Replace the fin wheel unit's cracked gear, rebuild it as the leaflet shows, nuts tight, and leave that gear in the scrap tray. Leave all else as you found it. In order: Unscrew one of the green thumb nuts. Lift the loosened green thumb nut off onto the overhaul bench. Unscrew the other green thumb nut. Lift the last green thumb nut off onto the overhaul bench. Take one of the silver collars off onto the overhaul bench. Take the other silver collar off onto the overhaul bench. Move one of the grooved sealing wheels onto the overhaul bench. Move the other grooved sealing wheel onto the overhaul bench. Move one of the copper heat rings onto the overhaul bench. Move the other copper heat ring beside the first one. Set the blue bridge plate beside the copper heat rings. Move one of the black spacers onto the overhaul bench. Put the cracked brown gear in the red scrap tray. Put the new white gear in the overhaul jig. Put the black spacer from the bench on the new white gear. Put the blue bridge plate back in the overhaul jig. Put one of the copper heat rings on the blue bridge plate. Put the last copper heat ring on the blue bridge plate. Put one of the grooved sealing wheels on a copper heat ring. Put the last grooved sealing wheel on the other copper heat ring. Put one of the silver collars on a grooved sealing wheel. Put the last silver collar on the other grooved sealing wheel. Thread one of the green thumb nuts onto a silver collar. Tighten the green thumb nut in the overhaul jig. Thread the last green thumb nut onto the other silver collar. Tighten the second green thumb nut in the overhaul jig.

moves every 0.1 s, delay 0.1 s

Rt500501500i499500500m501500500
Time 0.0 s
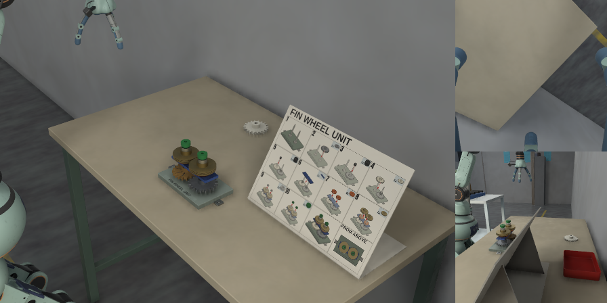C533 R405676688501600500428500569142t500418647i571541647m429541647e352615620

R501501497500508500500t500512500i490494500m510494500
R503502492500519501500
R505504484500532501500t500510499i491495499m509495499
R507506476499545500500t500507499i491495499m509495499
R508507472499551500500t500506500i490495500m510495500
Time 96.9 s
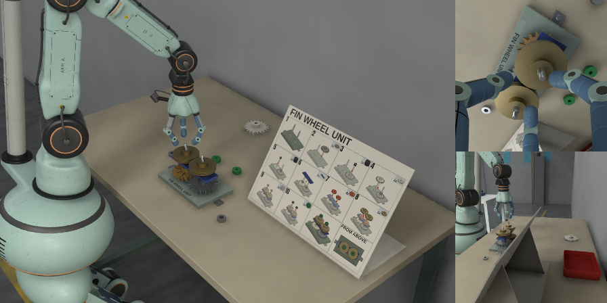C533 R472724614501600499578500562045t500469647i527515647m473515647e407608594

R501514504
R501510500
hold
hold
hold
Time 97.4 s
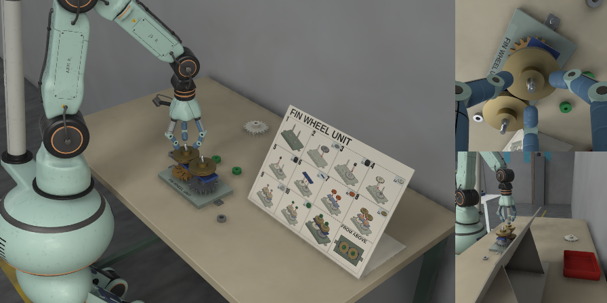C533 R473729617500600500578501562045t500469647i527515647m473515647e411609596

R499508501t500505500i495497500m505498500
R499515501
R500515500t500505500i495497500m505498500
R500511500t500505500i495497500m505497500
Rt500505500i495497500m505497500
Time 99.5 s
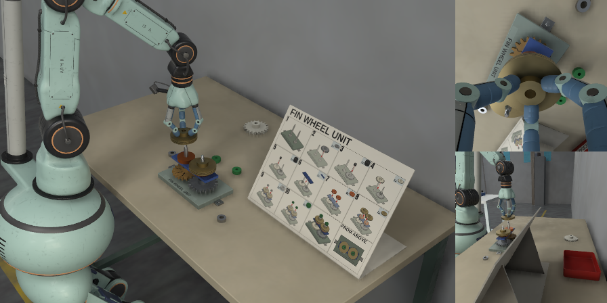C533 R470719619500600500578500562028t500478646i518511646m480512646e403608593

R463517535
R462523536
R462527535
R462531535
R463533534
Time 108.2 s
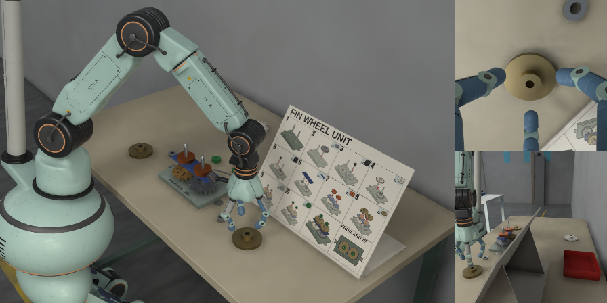C533 R513744548500600500578500562063t500460646i534520646m466520646e452627576

R459470536
R459474540
R462478543
R464480547
R467482551
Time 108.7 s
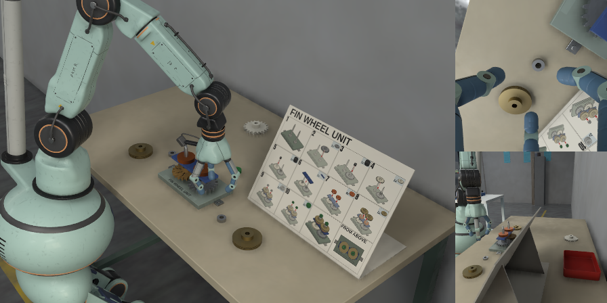C533 R490728570501600499578500562064t500460646i535520646m465521646e422612591

R470484553
R474487555
R478490557
R483494557
R487498554
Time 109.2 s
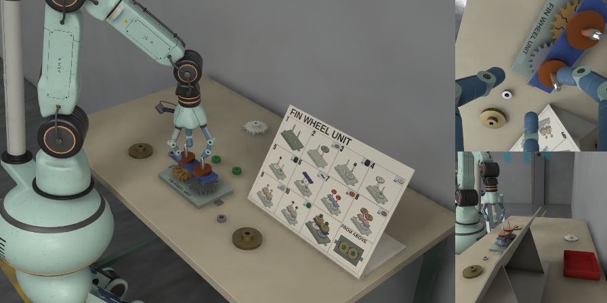C533 R477721596501600499578500562065t500460646i535520646m465521646e406608594

R491505545
R495512532
R498522517
R500529506
R500527501
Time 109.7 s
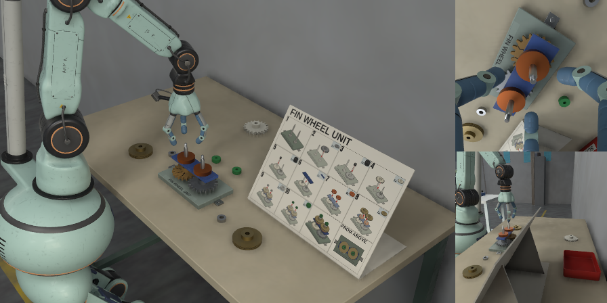C533 R472725616500600500578500562065t500460646i535520646m465521646e409609595

R500520500
R500510500
R500503500
hold
R500500500
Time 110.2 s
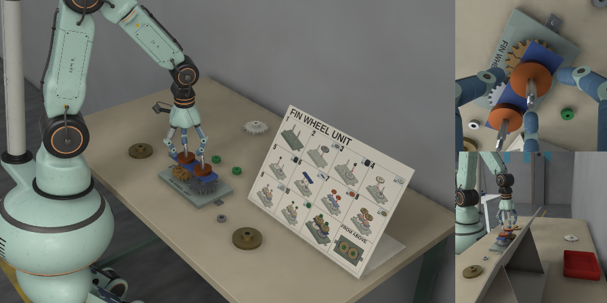C533 R472734617500600500578500562064t500460646i535520646m465521646e415610597

R500501500t500505500i496498500m504498500
R500508500
R500515500m504498500
R500515500t500504500i496498500m503498500
R500511500t500504500m503498500
R500506500t500504500i497498500m503498500
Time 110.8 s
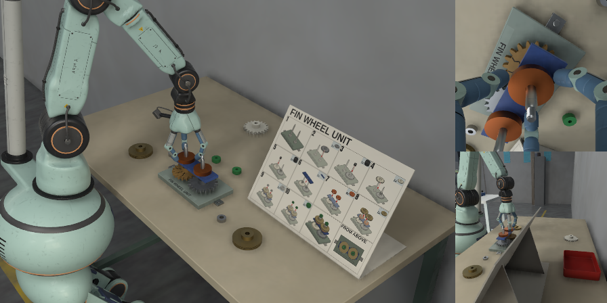C533 R473739617500600500578500562055t500465646i531518646m469518646e419611599

Rt500499500i501500500m503498500
Rt500504499i495497499m505497499
Rt500509497i488493496m511494496
Rt500514496i483491494m516491495
Rm515491495
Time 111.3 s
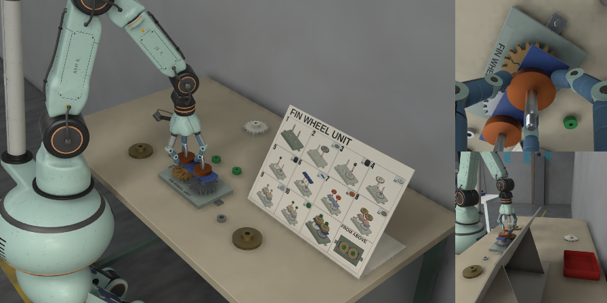C533 R473741617500600500578500562049t500468646i528516646m471517646e420612599

hold
R500499500
R500495500
R500488500
R500475500
R500465500
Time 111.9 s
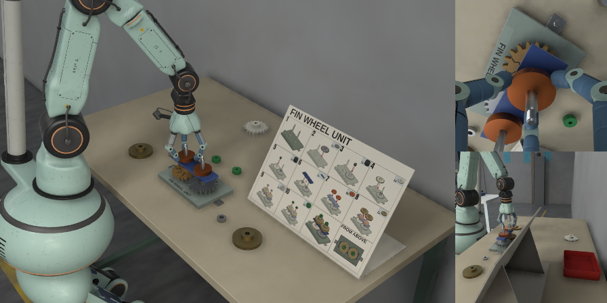C533 R473738617500600500578500562048t500469646i528516646m472517646e418611598

R500462500
R502469503
R508483513
R515495525
R522507539
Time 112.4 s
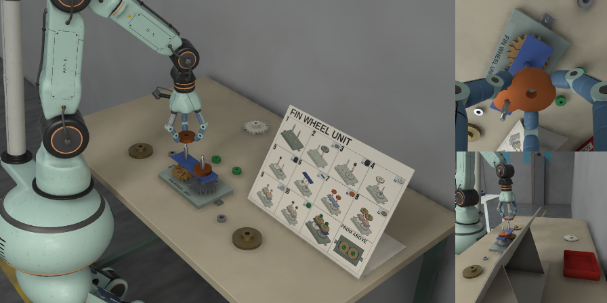C533 R474723619500600500578499562048t500469646i528516646m472517646e409609595

R527517548
R529524552500500500500
R528527552
R528529552
R527532550
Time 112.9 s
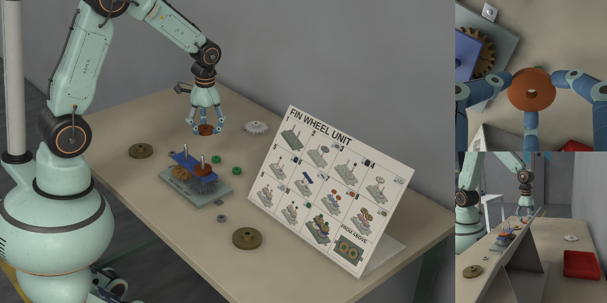C533 R488732643499600499578501562048t500469646i528516646m472517646e429617608

R526535548
R524536544
R520537535
R514535524
R507527513
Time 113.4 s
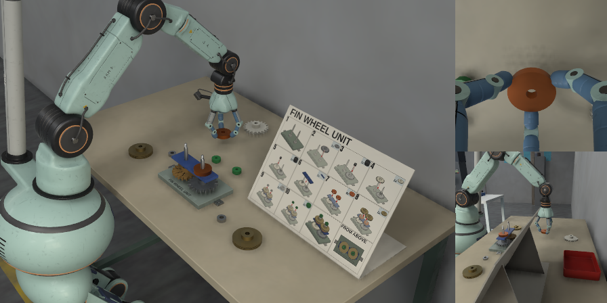C533 R501750667499600499578501562048t500469646i528516646m472517646e447635626

R502517504
R500509500
R500503499
hold
hold
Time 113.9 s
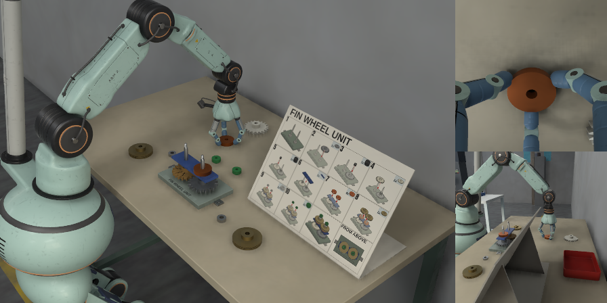C533 R503758671500600500578500562048t500469646i528516646m472517646e451641630

R500503499t500506498i492496498m508496498
R500503499500499500500t500501500i499500500m501500500
Rt500498500i502501500m498501500
R500501500500500501500t500496500i503502500m496502500
R500492500500501501500t500492500i506503500m494503500
R499480498t500493500i506504500m493504500
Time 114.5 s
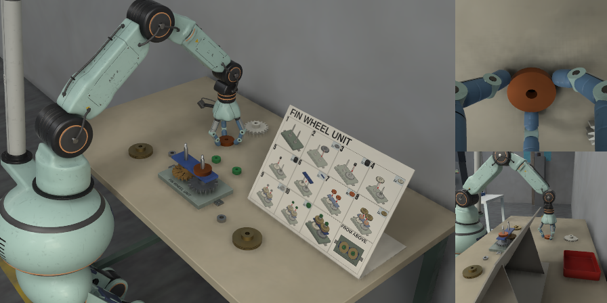C533 R503758671500600500578500563054t500465646i531518646m469518646e451641629

R497467490i503502500m496502500
R495461479m499500501
R492460466i500500501
R490463455
R488467449
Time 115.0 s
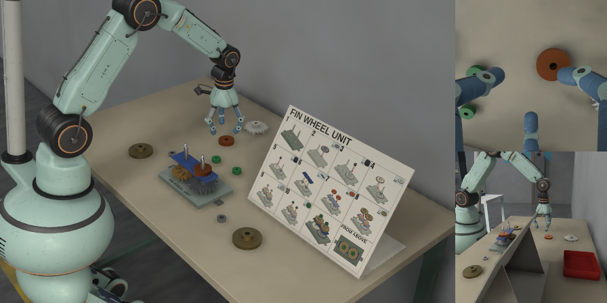C533 R500740660500600501578499562065t500459646i535520646m465520647e443630621

R487471447
R487474445
R486477443
R486480442
R486483442
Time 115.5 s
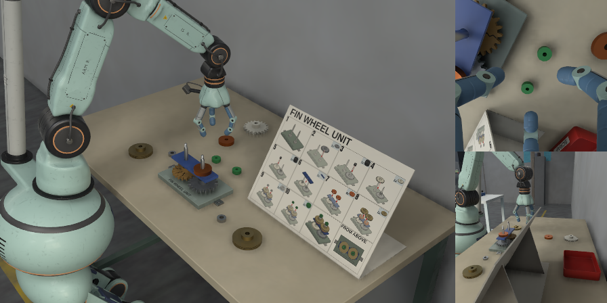C533 R493725630500600501578499562065t500459646i535520647m465520647e428616604

R486488443
R487493447
R490501457
R493510469
R497522483
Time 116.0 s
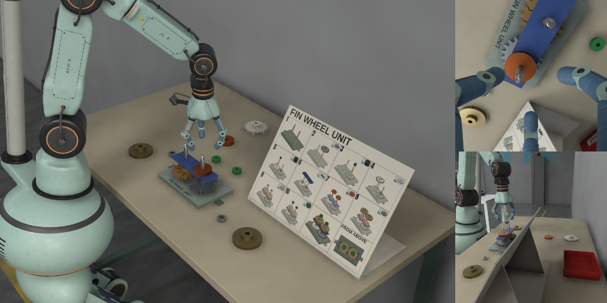C533 R486722603500600501578499562065t500459646i535520647m465520647e416610595

R499529494
R500527499
R500520501
R499511500
hold
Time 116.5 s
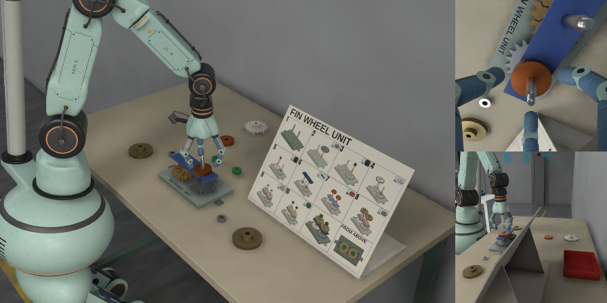C533 R485734601499600500578500563065t500459646i535520647m465520647e423612596

hold
hold
R501507501t500504500i495497500m505498500
R501515501
R501516500t500504500i495497500m505497500
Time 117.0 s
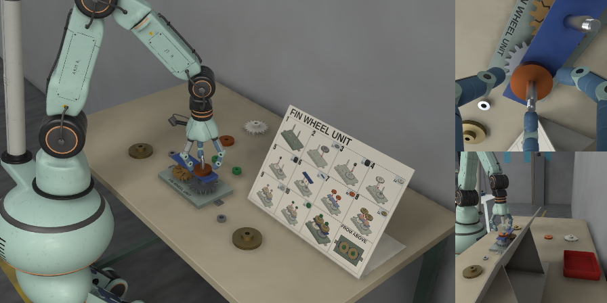C533 R485737601500600500578500562060t500461646i533519647m467519647e424613596

R500511500t500504500i495497500m504497500
R499505500t500504500i495497500m504497500
Rt500504500i495497500m505497500
Rt500502500i496498499m504498499
Rt500506498i490494496m510494496
Rt500512496i484491493m516491493
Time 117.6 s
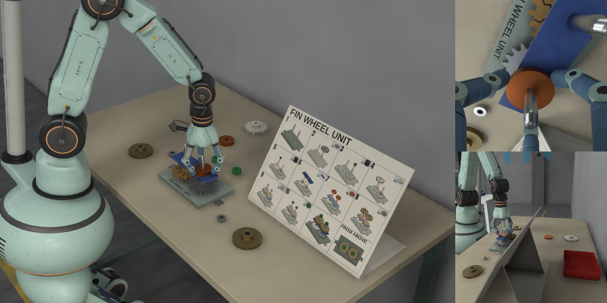C533 R486740601500600500578500562051t500466647i528516647m471517647e428614597

Rt500513496i482490493m517490493
Ri483490493
hold
R500495500
R500488500
R500475500
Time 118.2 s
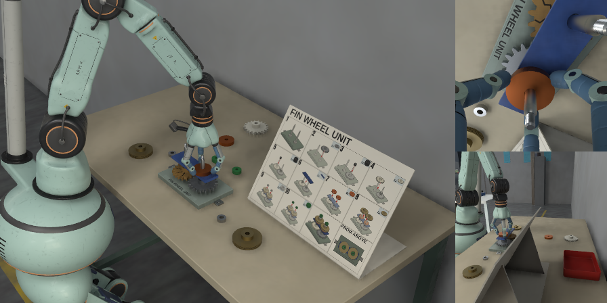C533 R486740601500600500578500562048t500467646i527516646m473516646e427614597

R500464500
R500462501
R501467504
R503478517
R506492531
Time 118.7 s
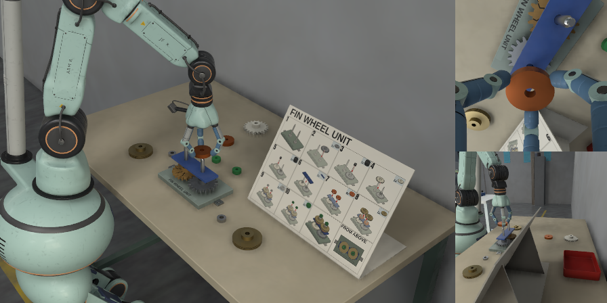C533 R486723602500600500578500562048t500467646i527515646m473516646e416610595

R513506545
R519516553
R526524553
R532529549
R538533542
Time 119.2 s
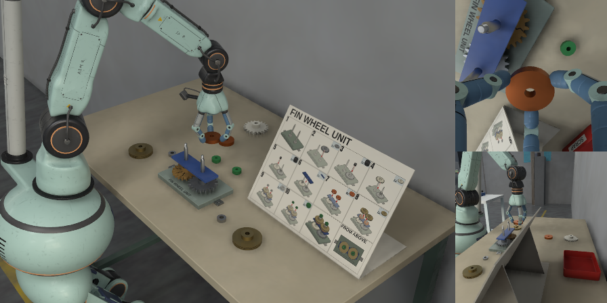C533 R494727625499600499578501562048t500467646i527515646m473516646e428615602

R542535536
R545537529
R544538522
R536537515i483491493m515489494
R527535509
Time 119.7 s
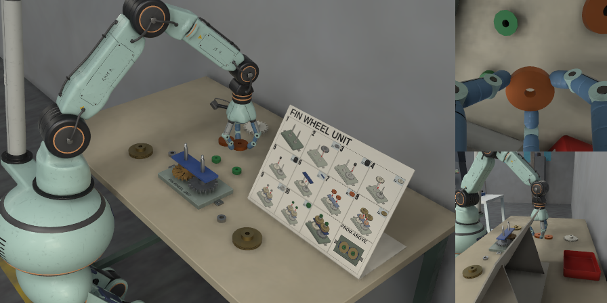C533 R516746643499600499578501562048t500467646i527515646m473516646e452634615

R515527504
R505518501
R501508499
R500502499500500499500
hold
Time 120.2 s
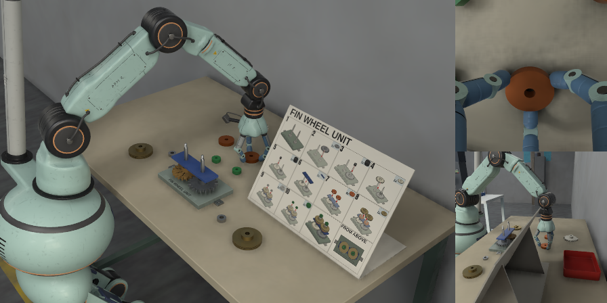C533 R523758646500600500578500562048t500467646i527516646m472516646e461644618

hold
R500502499t500506498i492496497m508495497
R500502499500499500500t500501500i500500501m501500500
Rt500498500i502501500m498501500
R500501499500500500500t500496500i504502500m497502500
R500491500500501500500t500490500i511506500m491505500
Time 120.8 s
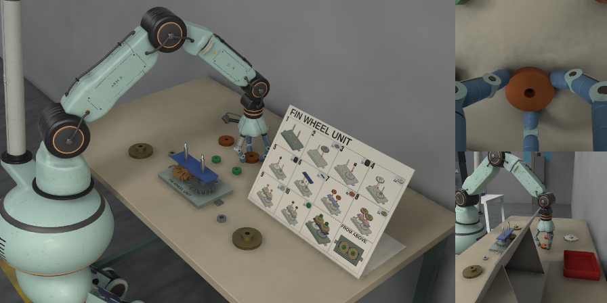C533 R523758646500600500578500563051t500465646i528516646m471517646e460643618

R499478499t500480500i521512500m480512500
R492465493t500485500i517510500m484509500
R484457486i509505500m491506500
R473456477m498501500
R465460470
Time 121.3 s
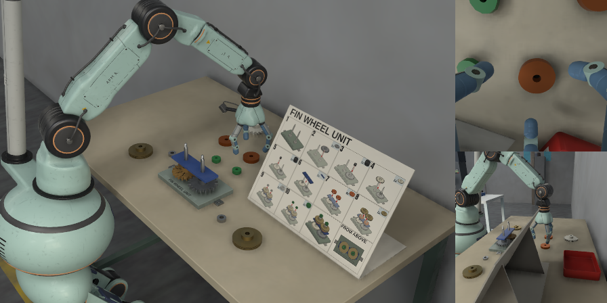C533 R520745643501600500578499562091t500447646i546527647m454527646e453634614

R460465466
R458469465
R456473463
R456478463
R458484465
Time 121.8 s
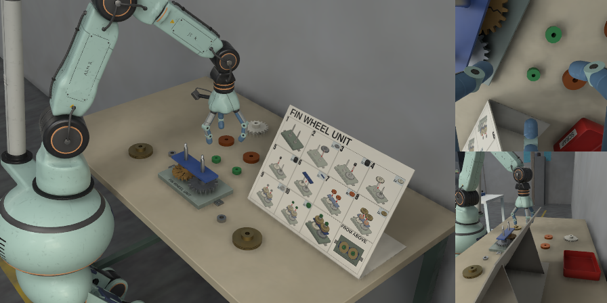C533 R498726625501600500578499562091t500446646i546527647m453527646e430616602

R464492469
R475502479
R485513488
R494526494
R499534498
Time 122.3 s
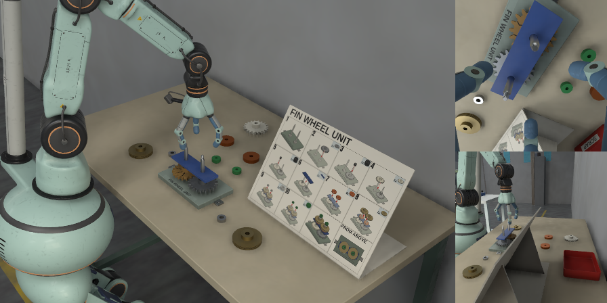C533 R482724611501600500578499562091t500446646i546527647m453527646e414610596

R500530500
R500522500
R499511500
R500503500
R500500500
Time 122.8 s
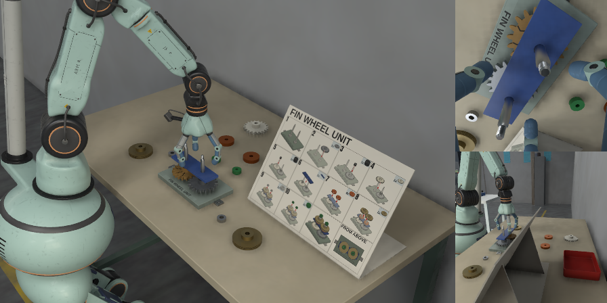C533 R481738611500600500578500562091t500446646i546527647m453527646e423613598

hold
R500501500t500506500i495497500m505497500
R500508500t500512500i489494500m511494500
R500515500t500512500
R500516500t500512500i490494500m511494500
R500511500t500501500i498499500m502499500
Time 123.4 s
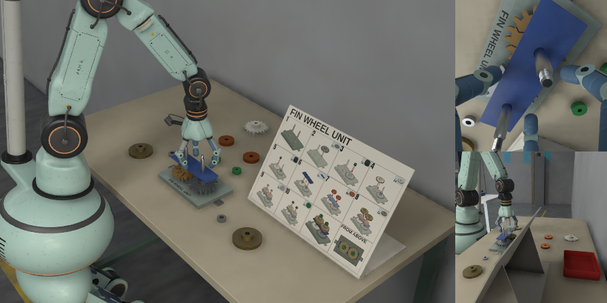C533 R481742611500600500578500562069t500458646i537521647m463521647e426614599

R500505500t500505499i493496498m507496498
R500502500t500506498i493496498m506496498
Rt500510498i491494498m509494498
Rt500511498i492494498m508494498
Rt500512498i493493498m508493498
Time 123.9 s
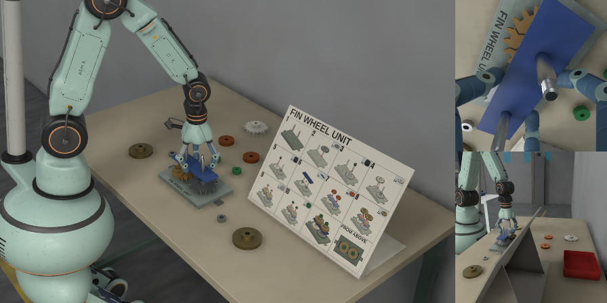C533 R481744611500600500578500562058t500459646i530519645m470519645e428615600

Rt500513498i493492498m507492498
Rt500514497i493492497m507491497
Rt500515497i492491497m508490497
Rt500516496i492490497m508489497
Rt500517496i491489497m509489497
Rt500518495i491488496m509488496
Rt500519495i490487496m510487496
Rt500520494i490487495m510486495
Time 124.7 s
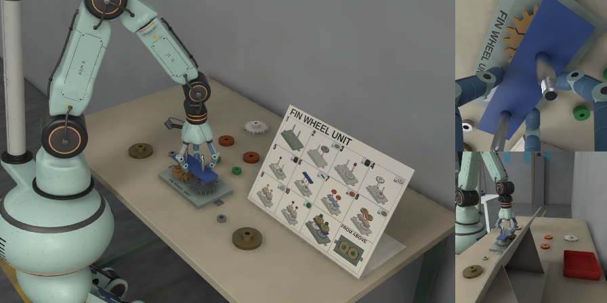C533 R481744611500600500578500562054t500460646i527518645m473518645e428615600

Rt500521494i489486494m511485494
R500496500t500522494i489485494m511484494
R500490500i488484494m512484494
R500478500t500523493m512483493
R500467500
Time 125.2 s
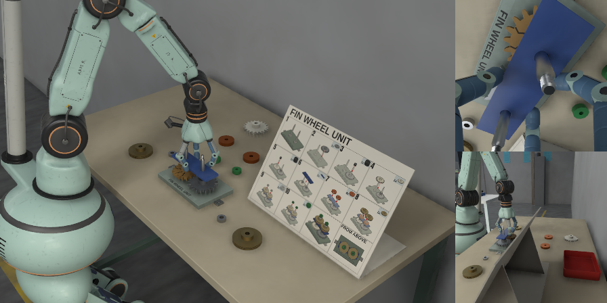C533 R481742611500600500578500562052t500459647i526517645m474517645e426614599

R500460500i490484494m510483494
R501459501
R503468505
R508479512i492484494m509483494
R518492525
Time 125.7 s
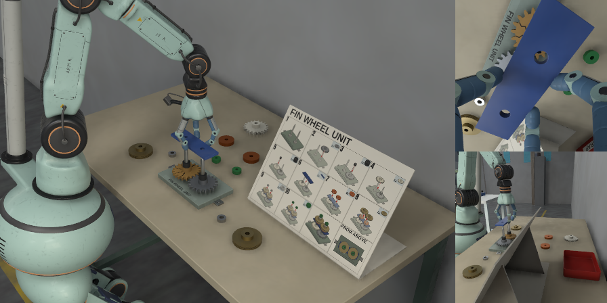C533 R482723611501600500578500562052t500459647i525517645m475517645e414610596

R526502537i492483495m508483495
R530511544
R531517546
R531522545i493483495m507483495
R531526545
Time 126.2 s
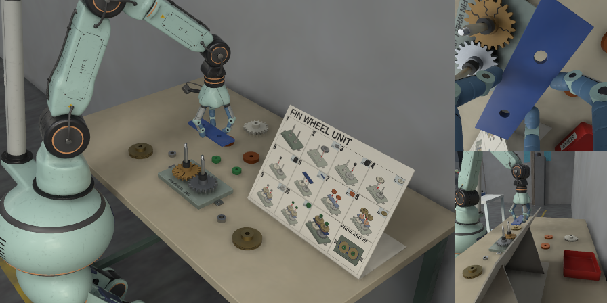C533 R497726633500600499578501562052t500458647i525516645m475516645e432618606

R530529544
R528532542i494483495m506483495
R526536538
R523540534
R516538523
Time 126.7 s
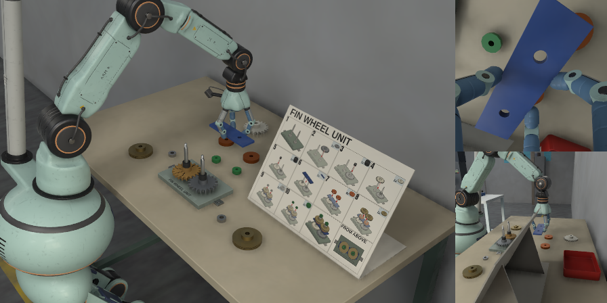C533 R511741653500600499578501562052t500458647i526516645m474516645e448632618

R508534512
R503525504
R501516501
R500508500
hold
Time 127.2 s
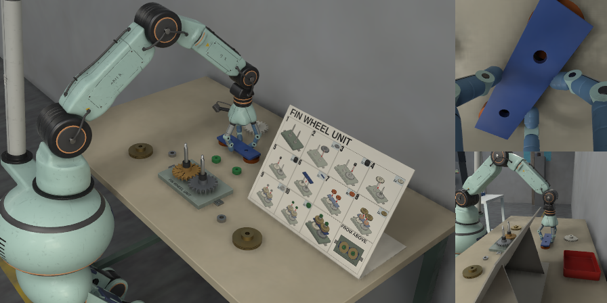C533 R516756660500600500578500562052t500458646i526516645m474516645e456643624

hold
Rt500513497i496494498m504494498
R500503500500499500500t500501500i499500500m501500500
Rt500498500i502501500m498501500
R500501500t500496500i504501500m496501500
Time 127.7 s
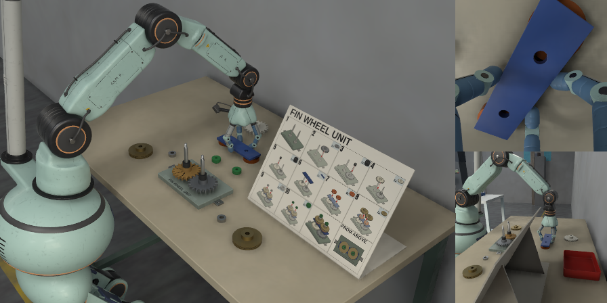C533 R516757660500600500578500563054t500456646i525517645m474517645e456643625

R500491499500501500500t500490500i515507501m485507501
R499478498t500489500i518508501m482509501
R494467493t500496500i513506501m488506501
R487460487t500503500i505503500
R477460476t500505500
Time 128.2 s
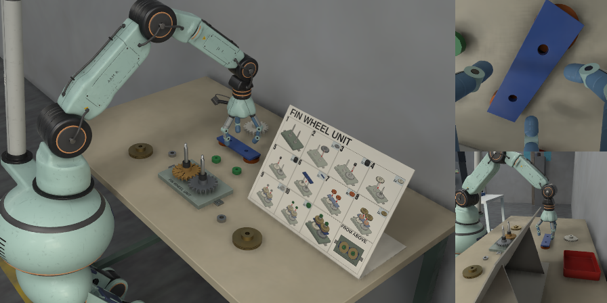C533 R514746658500600500578500562084t500447647i542524646m458525646e453638622

R468464467500500500500
R462468462
R460472460
R460476459
R459478458
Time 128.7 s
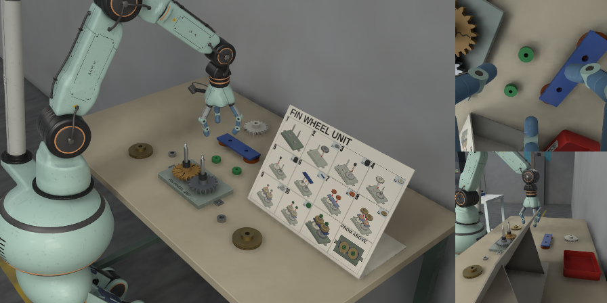C533 R495729640501600500578499562082t500451647i542525646m458525646e434619609

R459480458
R461483460
R468487467
R475492475
R485499485
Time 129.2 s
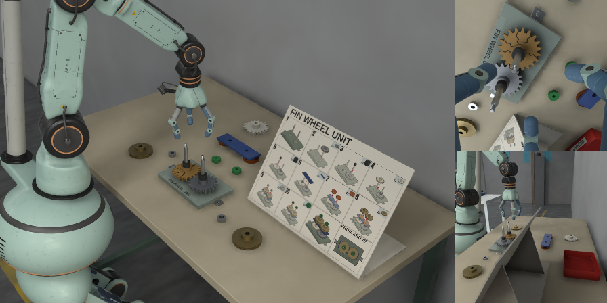C533 R476720620501600500578499562082t500451647i542525646m458525646e410609595

R493505493
R498505498
hold
R500500500
hold
R500502500t500505500i496497500m504497500
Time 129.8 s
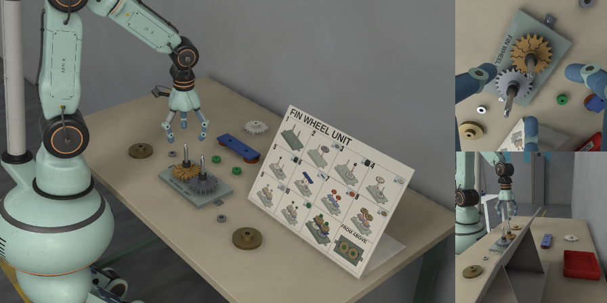C533 R473721617500600500578500562082t500451647i542525646m458525646e406608594

R500512500
R500523500t500505500i496497500m504497500
R500527500t500505500i496497500m504498500
R500526499t500505500i496498500m504498500
R500525499t500505500i496498500m504498500
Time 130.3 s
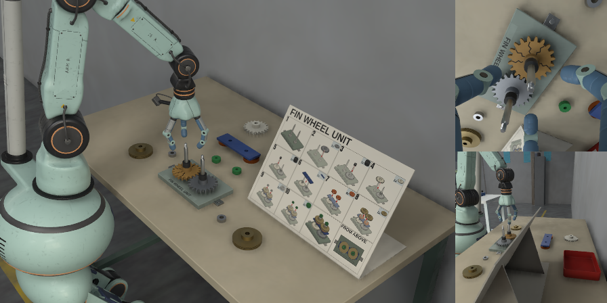C533 R473729617500600500578500562071t500457647i538522646m462522647e412609596

R500522500t500505500i496498500m504498500
R500520500t500505500i496498500m504498500
R499518500t500505500i496498500m504498500
R499516500t500505500i496498500m504498500
R500514500t500505500i496498500m504497500
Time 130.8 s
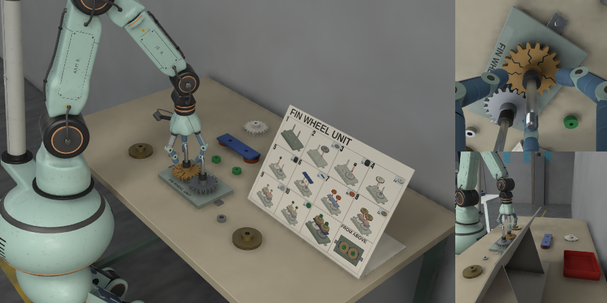C533 R473741617500600500578500562057t500465647i532519646m468519647e420612599

R500510500t500505500i496498500m504497500
R500507500t500505500i496498500m504498500
Rt500505500i496498500m504498500
R500501500t500505500i496498500m504498500
Rt500505500i496498500m504498500
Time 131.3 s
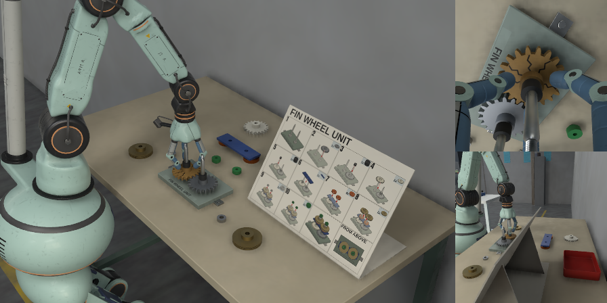C533 R473746617500600500578500562043t500472647i526516646m473515647e425614601

Rt500505500i496497500m504498500
Rt500505500m504498500
Rt500505500i496497500m504498500
Rt500505500i496498500m504497500
Rt500505500i496498500m504497500
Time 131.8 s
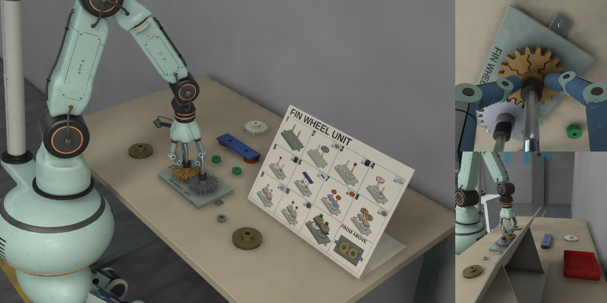C533 R473746617500600500578500562030t500480647i521512646m479512647e425614601

Rt500501500i496498500m504497500
Ri496498500m505498500
Rt500499499i496498500m505498500
Rt500502499i499499499m502499499
Rt500506498i495497498m505497497
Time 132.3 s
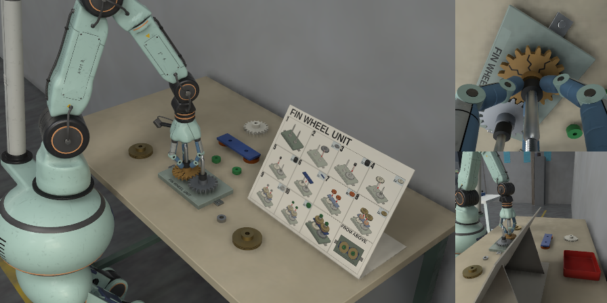C533 R473746617500600500578500562022t500482647i517510647m484509647e425614601

Rt500510497i491495496m509495495
Rt500510496i489494494m511494494
hold
R500496500
R500490500i490495495
